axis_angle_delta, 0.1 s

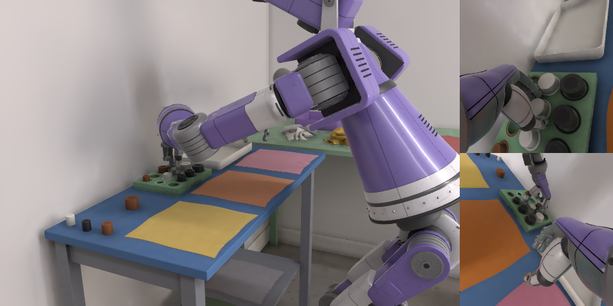R 433 -222 123, 0 0 -100, 84 54 0, 50, tips 15 14 124, 23 79 125, 6 79 125, -10 40 66. L 630 -27 41, 0 0 -100, -75 67 0, 40, tips 15 -20 124, 23 -74 125, 6 -74 125, -10 -41 65. Base. Camera -226 1071 484, 49 -83 -27, -86 -50 -2

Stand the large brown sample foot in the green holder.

right position: 0.0 0.0 0.0; rotation: 0.17 -0.10 0.98 0.1; gripper: 5.0; thumb: 0.0 0.0 0.0; index: 0.0 0.0 0.0; ring: 0.0 0.0 0.0
left position: 0.0 0.0 0.4; gripper: 4.1; thumb: 0.0 0.2 0.0; index: 0.0 -0.2 0.0; middle: 0.0 -0.2 0.0; ring: 0.0 -0.1 0.0
base: 0.0 0.0 0.0
